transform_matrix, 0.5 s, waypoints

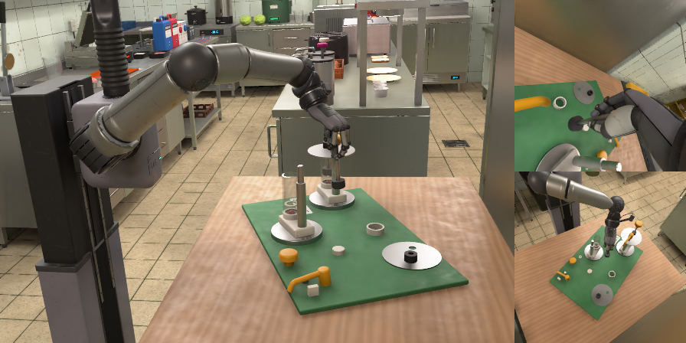R 557 -19 198, 1 1 -100, 76 -65 0, 2, tips 14 32 104, 19 46 104, 5 48 105, -8 36 48. Base. Camera 598 -1201 583, -17 93 -34, 98 17 -5
matrix: 0.650 0.760 0.006 0.557 0.760 -0.650 0.007 -0.019 0.009 0.000 -1.000 0.198; gripper: 0.002; thumb: 0.014 0.032 0.104; index: 0.019 0.046 0.104; middle: 0.005 0.048 0.105; ring: -0.008 0.036 0.048
base: 0.000 0.000 0.000

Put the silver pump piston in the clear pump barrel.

matrix: 0.651 0.759 0.000 0.453 0.759 -0.651 -0.001 -0.021 -0.001 0.000 -1.000 0.240; gripper: 0.000; thumb: 0.013 0.042 0.100; index: 0.018 0.044 0.103; middle: 0.005 0.042 0.102; ring: -0.008 0.036 0.047
